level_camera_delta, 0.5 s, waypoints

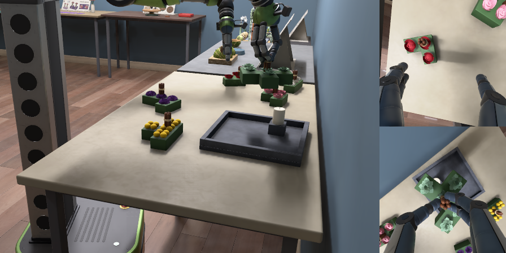R 232 200 1094, 11 96 -25, -76 -8 -64, 7, tips 0 -11 143, 12 12 146, -12 15 146. L 167 290 1608, 9 100 -1, -8 0 -100, 126, tips 0 75 145, 12 -74 147, -12 -74 147. Base. Camera 435, 1 36 93, 100 -3 0

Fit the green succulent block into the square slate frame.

R529580429499535502493t500523488i500479489m500474487 L500500500500500500500
